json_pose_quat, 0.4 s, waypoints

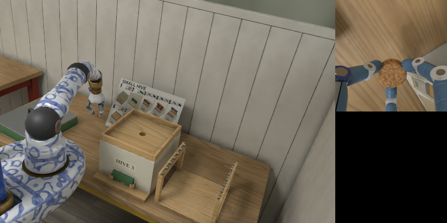R 649 310 799, 14 3 -99, 60 -80 6, 34, tips 0 -23 146, 23 13 146, -23 13 146. Base. Camera -468 -742 1714, 77 41 -49, 53 -84 14
{"arm": {"position": [0.649, 0.310, 0.799], "rotation": [0.009, 0.945, 0.318, 0.072], "gripper": 0.034, "thumb": [0.000, -0.023, 0.146], "index": [0.023, 0.013, 0.146], "middle": [-0.023, 0.013, 0.146]}, "base": [0.000, 0.000, 0.000]}

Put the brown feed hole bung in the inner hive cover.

{"arm": {"position": [0.643, 0.291, 0.925], "rotation": [0.006, 0.945, 0.317, 0.084], "gripper": 0.020, "thumb": [0.000, -0.009, 0.139], "index": [0.003, 0.002, 0.137], "middle": [-0.003, 0.002, 0.136]}}
